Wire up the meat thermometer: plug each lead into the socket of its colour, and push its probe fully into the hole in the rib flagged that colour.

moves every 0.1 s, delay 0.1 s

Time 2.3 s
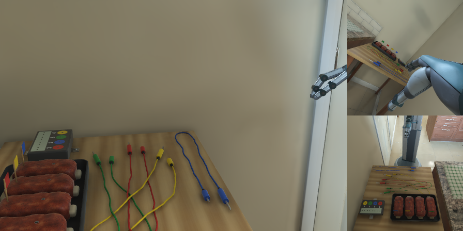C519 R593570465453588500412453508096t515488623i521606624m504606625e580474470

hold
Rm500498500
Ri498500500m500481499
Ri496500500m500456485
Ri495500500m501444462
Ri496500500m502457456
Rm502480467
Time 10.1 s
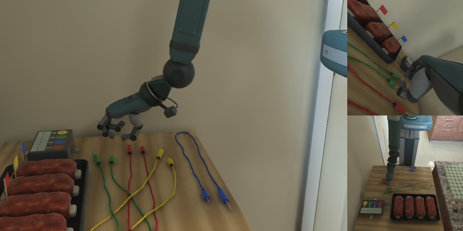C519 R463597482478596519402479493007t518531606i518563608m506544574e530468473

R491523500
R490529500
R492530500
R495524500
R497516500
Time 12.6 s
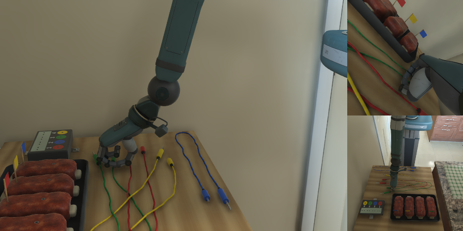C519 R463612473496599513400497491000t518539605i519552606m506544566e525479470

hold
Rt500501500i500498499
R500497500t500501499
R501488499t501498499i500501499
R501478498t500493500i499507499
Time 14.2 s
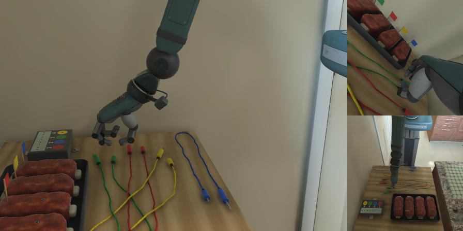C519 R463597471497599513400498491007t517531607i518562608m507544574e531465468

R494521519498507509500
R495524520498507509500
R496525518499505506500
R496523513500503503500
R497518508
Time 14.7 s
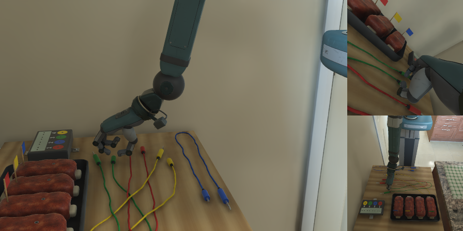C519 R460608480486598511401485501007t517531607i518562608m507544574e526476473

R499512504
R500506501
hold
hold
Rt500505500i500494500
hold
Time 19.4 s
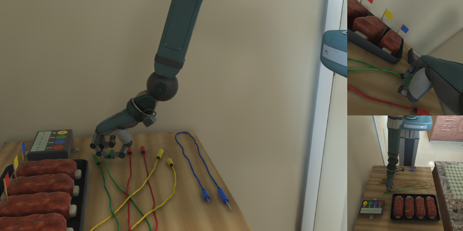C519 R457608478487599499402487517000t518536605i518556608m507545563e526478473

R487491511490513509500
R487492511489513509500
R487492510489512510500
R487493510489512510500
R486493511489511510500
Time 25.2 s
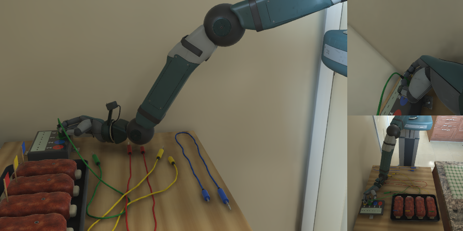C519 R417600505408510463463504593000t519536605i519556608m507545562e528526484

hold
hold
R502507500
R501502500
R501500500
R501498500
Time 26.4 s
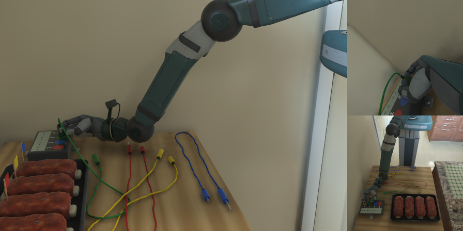C519 R418599505408512463463505593000t518536606i518556608m507545562e527523484

hold
Rt502513493i503487492
Rt501500500i500499500
Rt500498500i500502500
R500499500t500496500i500504500
Rt500494502i499507499m500499503
Rt500493502i499507499m500498507
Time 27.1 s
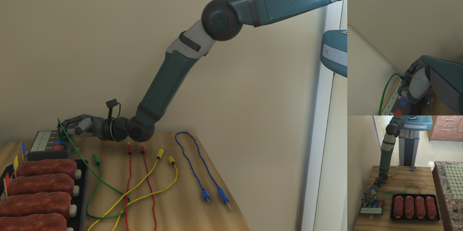C519 R418599505408512463463505593003t517534606i518559609m507545562e527523484

Rt500497500i499504499m500498508
Rt500501499i500500499m500499507
Ri500499500m499501505
hold
Rm500501502
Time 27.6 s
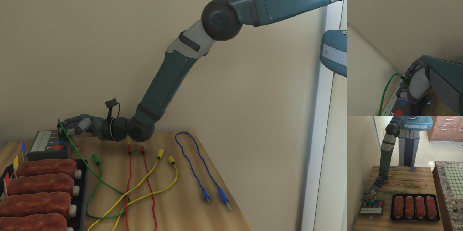C519 R418599505408512463463505593009t517529606i518564608m507543572e527523484

hold
Rm500500501
R501499501t500499500
R504498502
R509495504500501500500
R513491505
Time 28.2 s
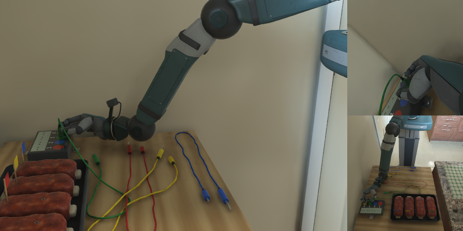C519 R419598505408512463463505593009t517530606i518564608m506544574e527522484

R514491505501501499500
R512493503504500497500
R510495500508499494500
R509496499511498491500
R509497497513497489500
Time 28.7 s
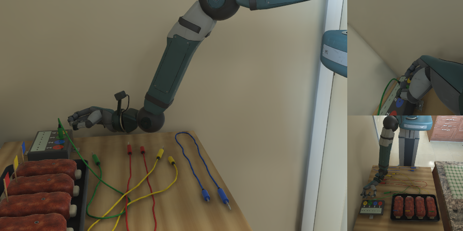C519 R425595507409521465464500593009t517530606i518564608m506544574e525511486

R509498496514496488500
R508499496513496488500
R508499495513495488500
R508499495513495488500
R507500494513494488500
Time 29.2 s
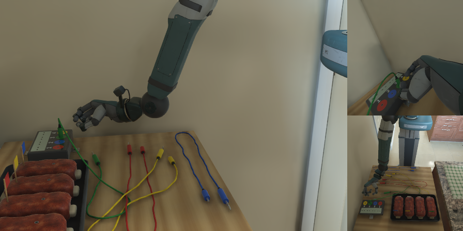C519 R431595505419548467456487589009t517530606i518564608m506544574e525499487

R507500494513493488500
R507500494513493489500
R507501494512493489500
R506502493512492489500
R505501493512491489500
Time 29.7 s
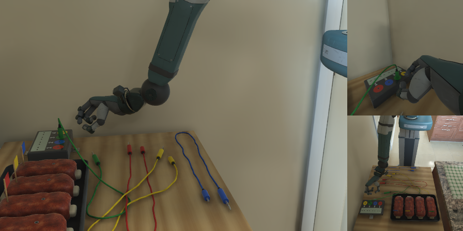C519 R435596502436571472442479579009t517530606i518564608m506544574e526490486

R506501493512491489500
R506501494512491489500
R506502494512490489500
R506502493511490489500
R506503493511490489500
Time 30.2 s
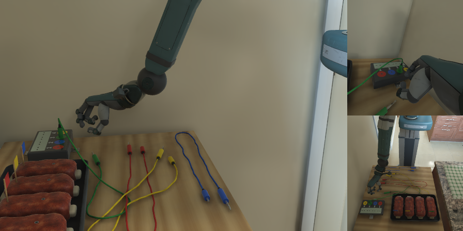C519 R439598499456588480425477562009t517530606i518564608m506544574e526483484

R505502493511489490500
R505502493510489490500
R505503493510489490500
R505503493510488490500
R505503492510488490500
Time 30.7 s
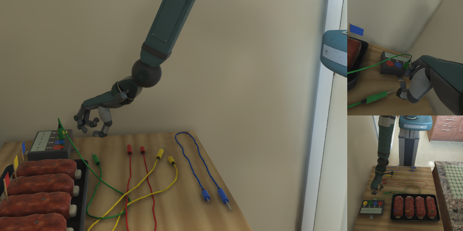C519 R442600496477597490411483542009t517530606i518564608m506544574e527480482

R505503492509487490500
R504504493509487491500
R504505493508488491500
R504505493507489492500
R503503494506491494500
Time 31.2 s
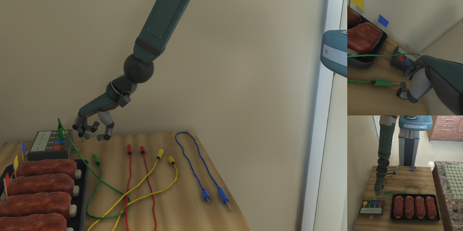C519 R445602493495600503402495518009t517530606i518564608m506544574e527479479

R503503495504493496500
R502504496503495497500
R501503497501497498500
hold
hold
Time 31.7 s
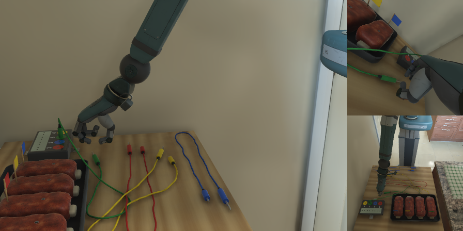C519 R447604491501600508400500508009t517530606i518564608m506544574e526480478

hold
R503506490500498500500
R505512481500497500500
R506518478500497500500
R505520481500497500500
R504519488
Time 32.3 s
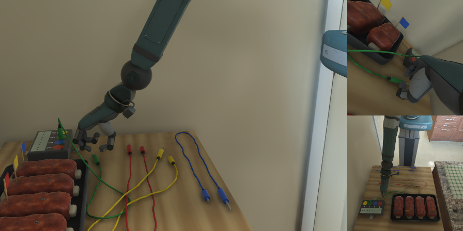C519 R448608485501600508400500505009t517530606i518564608m506544574e525482475

R501514494
R501507498
hold
R501501500500500500500i500501500
R500501500t500505500i500495500
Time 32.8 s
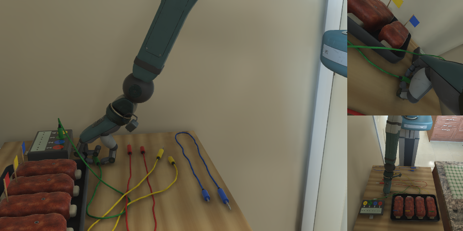C519 R449614481500600508400500503009t517530606i518564608m506544574e524486474

hold
hold
Ri500495500
Rt501501498i501496498
Rt501510494i502489493m500500498
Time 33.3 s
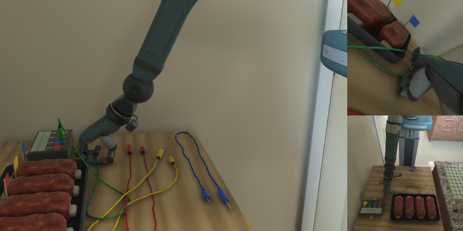C519 R449614481500600508400500503003t517534607i518560608m506544574e524486474

Rt502518489i504483488m500500497
Rt502519488i504482488m500500497
Rt502519489i504481488m500500497
Rt502518490m500500497
Rt502518491i504480488m500500497
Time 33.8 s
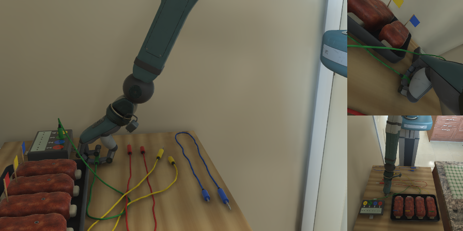C519 R449614481500600508400500503000t518537603i519558606m506544570e524487474

Ri504480487m500500497
hold
R500499500m500500497
R500494500
R500485500
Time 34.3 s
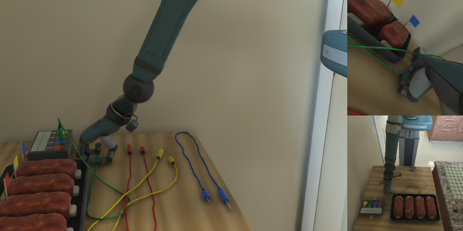C519 R449614481500600508400500503000t518537604i519558607m506544566e524486474

R501473498497504503500i504480486m500501498
R503463495494508506500
R506460490491510508500
R509462485489511509500
R512467479488511509500
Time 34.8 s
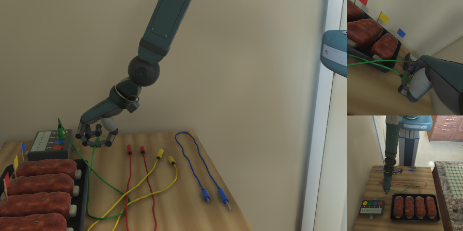C519 R450600479493600501401493513000t518537604i519558607m506545563e527473473

R514472475487510509500
R514476471487508509500
R514480467486507509500
R513483464485506509500
R512486462484505509500
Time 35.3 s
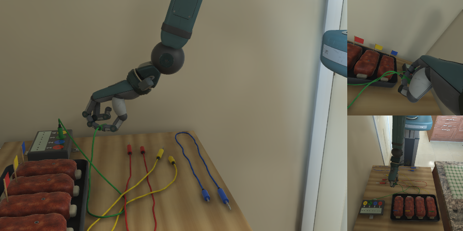C519 R456585465474595481407481532000t518537604i519558607m506545563e533461467

R509488460484504508500
R505491458483503507500
R500492457483503507500
R497494457482502507500
R492494457482501507500
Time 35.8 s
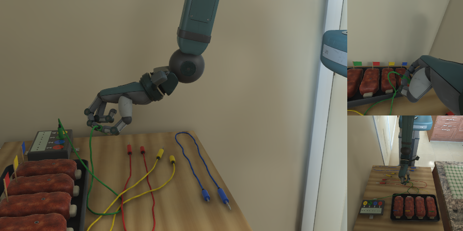C519 R458578443458581458413479545000t518537604i519558607m506545563e533460457

R488495458482501506500
R484497459482501505500t502517491i505480485
R482498459482501504500
R481498461482501504500
R481499463482501504500
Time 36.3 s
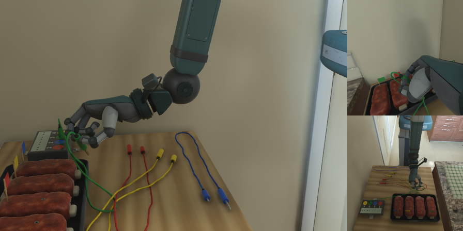C519 R451575421449558436417486553000t518537604i518558607m506545563e530468446

R481501466482501504500
R482502468482501503500
R486503471481500503500
R489504476481500503500
R492507481483500502500
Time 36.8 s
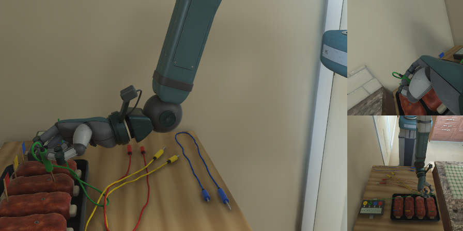C519 R440574402446530422418499557000t518537605i518558607m506545563e528481438

R494508485484500501500t503520488i505479486
R497508490486500501500
R499508494489500501500
R499509498493500501500
R499509500
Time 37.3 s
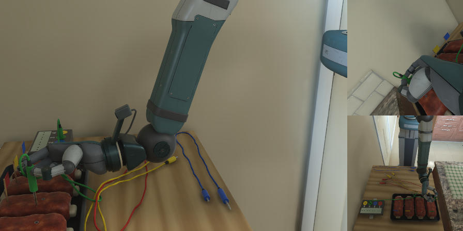C519 R438577395445506417418511556000t519537604i518557608m506545563e527494434

R500506501499500500500
hold
hold
hold
R500503500501500501500t502522486i505477483
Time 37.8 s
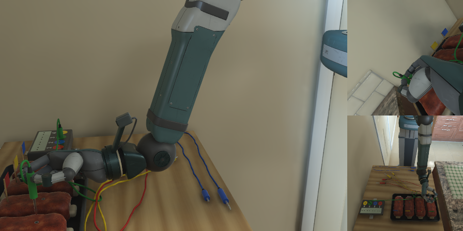C519 R437580395444504417418513556000t519537605i518557608m506545563e526498434

R500505500502500502500t503523485
R500507500502500502500
R500507500t503523485
R500507500500500501500
R500505500
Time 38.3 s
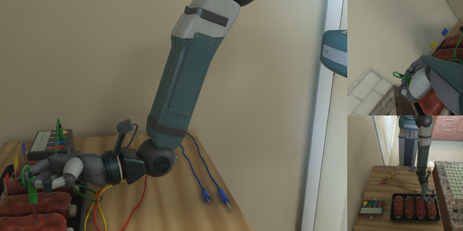C519 R437583395444504417418510556000t519537604i519558608m506545563e526501434

R500505500
R500505500
hold
R500501500
hold
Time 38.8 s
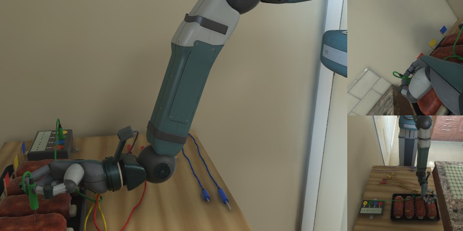C519 R437585394444504417417509556000t519537604i519558608m506545563e526504434

hold
R500502500501500499500
R500505500502500499500
R500507500502500498500
R500508501502500498500i505476482
R500509501503500498500
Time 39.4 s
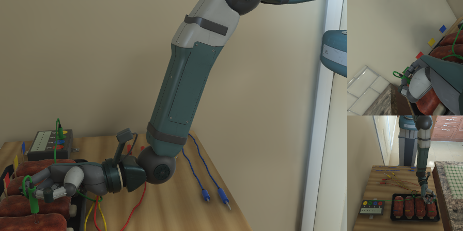C519 R437587394445507417418510556000t519537604i519558608m506545563e526504434

R500512500504500497500
R500513500503500497500
R501513500502500498500
R501516501501500498500
R501518500501500497500
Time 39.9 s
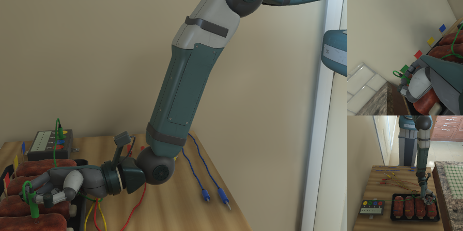C519 R437590394445511417418509556000t520537604i519557608m506545563e526506434

R501516500
R501513501
hold
R501511500
hold
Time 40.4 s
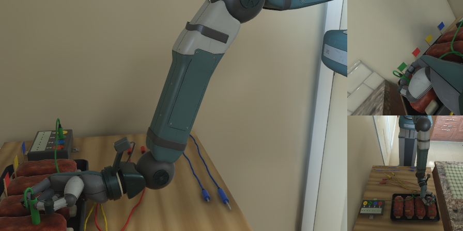C519 R437593395445513417418510556000t520537604i519557608m506545563e526508434

hold
R501506500
R501502500
R500499500
R500498500
R500498500
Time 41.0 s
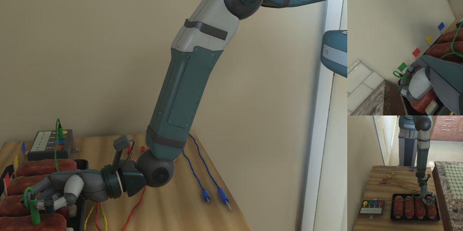C519 R437593395445514417418511556000t519537605i519557608m506545563e526506434

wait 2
Rt503521487i505478484
Rt501511494i502488492m500499504
Rt500498500i500501498m500500506
Rt499493502i499506499m500498508
Rt498493502i496507499m500499507
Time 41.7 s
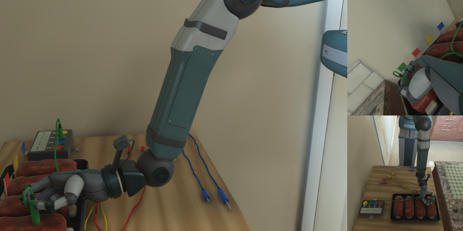C519 R437593395445513417418511556001t519535605i521559608m506544568e526506434

Rt499494502i498506500m500500505
Rt500498501i499502501m500501503
hold
Rt500501499i500499500
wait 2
R502499503t500502499i500498499
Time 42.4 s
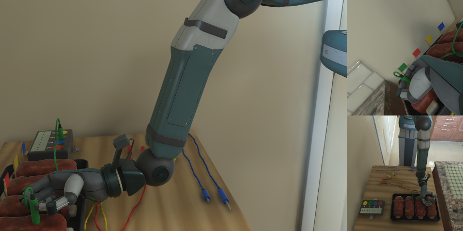C519 R437592395445514417418511556009t517529606i518564608m506544574e526506434

R505498507500501500500t501506498i501495498m500500498
R507495512t500502499i500498499m500500499
R509493515501502500500t501506498i501494498m500500498
R511493520503502499500t500498501i500502501m500500502
R514494525506502498500t500498502
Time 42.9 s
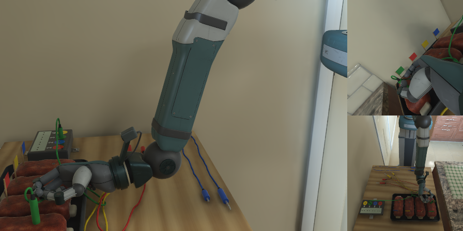C519 R441590400444515419419510558002t518534604i518560606m506544572e526502436

R515488532510502497500i499503502m500500502
R517481537513503496500
R519483541515503495500
R521489543515503494500
R521496545515503493500
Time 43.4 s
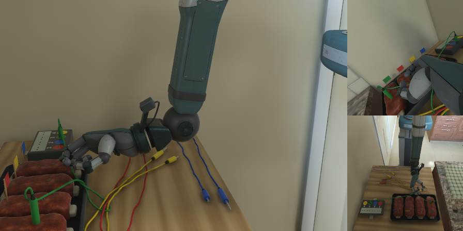C519 R450584419442535427423504563006t518532607i518563608m506543574e526484444

R520501546515503493500
R520506545515502493500
R520509544514502492500
R520511544513502492500
R519513544513502492500
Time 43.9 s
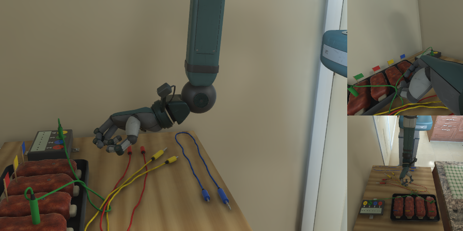C519 R462587443446560442426498567006t518532607i518563608m506543574e527472455

R519514544512502491500
R520515544512502490500
R520514544511501490500
R520514544511501490500
R519513541510500490500
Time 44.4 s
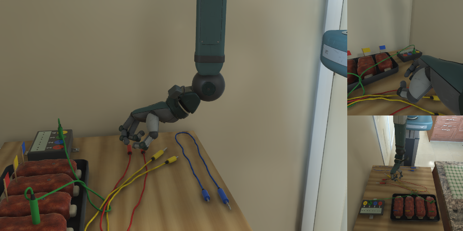C519 R473595466456579458427496568006t518532607i518563608m506543574e528469468

R518512538509500490500
R516509532507500490500
R514507526506499492500
R511506518505499494500
R508505511503499496500
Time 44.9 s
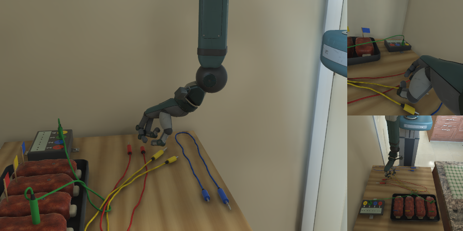C519 R483601482471590469426499567006t518532607i518563608m506543574e531468479

R504502506
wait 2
R500500500
R501501500
R507504498499501501500
R515508497499502501500
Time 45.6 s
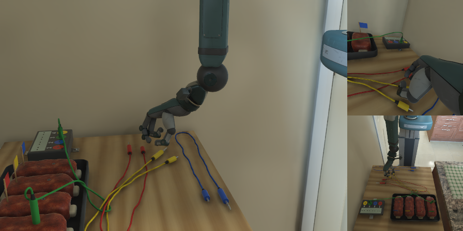C519 R485602484473592470425500567006t518532607i518563608m506543574e531468481

R522512496498503502500
R524515496497503502500
R519517496498502501500
R512517496
R506514497
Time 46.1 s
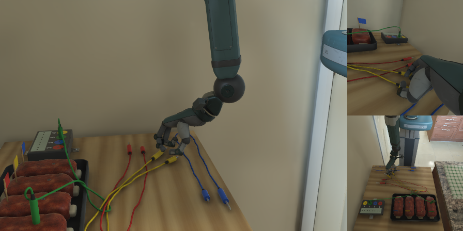C519 R494609482470590469428500570006t518532607i518563608m506543574e529475482

R502510498
R500505499
hold
hold
Rt500505500i501495500
hold
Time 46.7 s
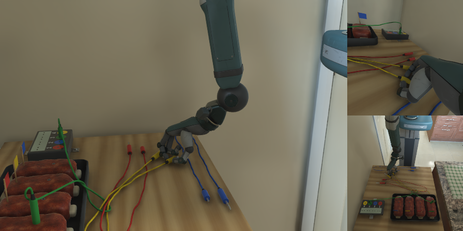C519 R496613481470590468428500570006t518532607i518563608m506543574e527479482

Ri501495500
Ri501495500
Rt500499499i500498499
Rt500502497i500496497m500500497
Rt501505496i501494495
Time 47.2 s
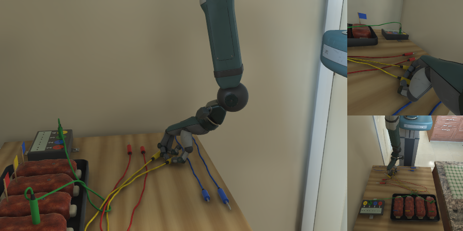C519 R496613481470590468428500570001t518535607i519558609m506543574e527479482

Rm500500497
R499500500502498499500t500507497i501493497m500500497
R499500500504495497500i501494498m500500497
R498499499506492495500t500504499i501496499m500500497
R498499498508489494500t500503499i501497499m500500497
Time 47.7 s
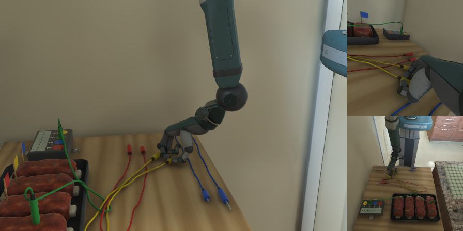C519 R496613481472591470426500567001t518534606i518557608m506544570e527479482

R497499498510486493500m500500497
R497499498511485493500i500497498m500500497
R497499497510485494500m500501498
R497499496510485495500
R497499496510484496500
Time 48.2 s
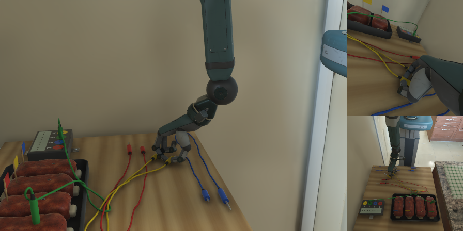C519 R495613481490598481412500547001t518534606i519557608m506544565e528474480

R497500496511484496500
R498500497511484497500
R498500497510484498500
R498500498510486498500
R498500498509487499500
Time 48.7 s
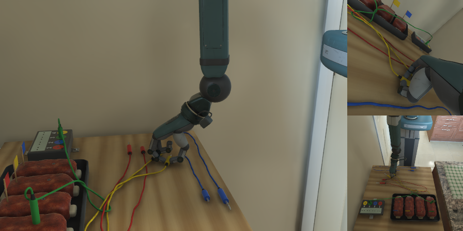C519 R494613480500600499402500520002t518534606i518557608m506545565e528472477

R499500499507489500500
R500500499506491500500
R500500499504494500500
hold
hold
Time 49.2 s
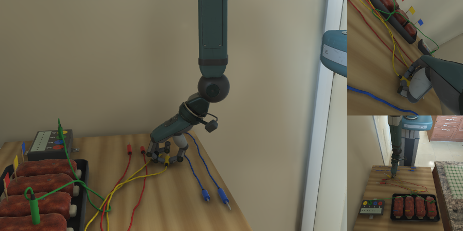C519 R494613480500599512400500501002t518534606i518557608m506545565e528472476

hold
R500502501t500502499
R500504501m500500501
R500505500i500498499m500499502
R500506500
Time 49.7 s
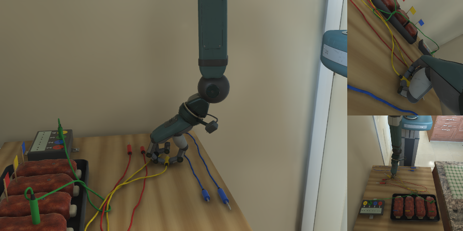C519 R494613480500599512400500501002t518534606i519557608m506545565e528473476

R501505500m500500502
hold
hold
R500502500t501504499i501495498
R500501500t501511496i502489495
Rt503518490i504482489m500500499
